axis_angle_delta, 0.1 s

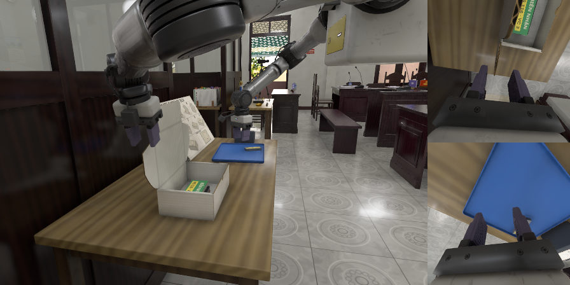R 380 -414 885, 0 0 -100, 74 -67 0, 50. L 540 186 1019, 0 -26 -97, -100 0 0, 40. Base. Camera 225 758 1172, 23 -94 -26, -97 -23 -3

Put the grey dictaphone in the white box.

right position: -2.2 -5.8 -0.4; rotation: 0.00 0.00 -1.00 11.5
left position: 0.0 0.0 0.0
